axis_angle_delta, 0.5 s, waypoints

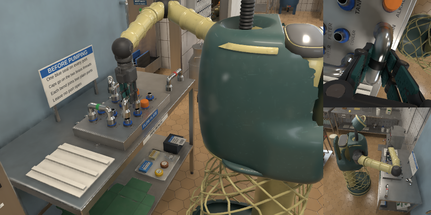R 525 -58 166, 0 0 -100, -98 18 0, 27. Base. Camera 51 925 750, 27 -81 -51, -96 -28 -6

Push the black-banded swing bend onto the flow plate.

position: -0.1 0.0 -0.5; rotation: 0.40 -0.80 -0.46 0.1; gripper: 1.6
base: 0.0 0.0 0.0
